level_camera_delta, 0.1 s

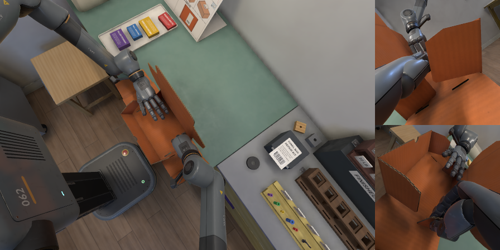R 22 764 88, 14 99 7, -50 1 87, 0, tips 16 35 122, 24 47 122, 6 53 125, -14 60 120. L -117 813 269, 26 88 -40, -51 47 72, 28, tips 58 -103 74, 33 -142 96, 6 -153 102, -22 -145 96. Base. Camera 1595, 5 97 23, 100 -6 0

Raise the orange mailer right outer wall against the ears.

R502502500500501500500t504525490i499490495m500487493r500497499 L499494499499500501499i500500500m500499500r501501501 B500500500
